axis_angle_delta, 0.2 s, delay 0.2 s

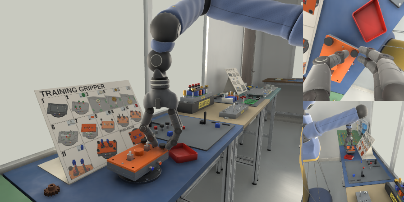R 544 108 82, -3 -1 -100, -91 -41 3, 25, tips 0 -24 177, 15 23 178, -15 23 178. Base. Camera 185 647 342, 59 -79 -19, -80 -60 -1

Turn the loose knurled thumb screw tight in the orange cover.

position: -0.2 0.2 0.1; rotation: 0.00 -0.01 1.00 45.7; gripper: 2.5; thumb: 0.0 -0.1 0.0; index: 0.0 0.0 0.0; middle: 0.0 0.0 0.0
base: 0.0 0.0 0.0
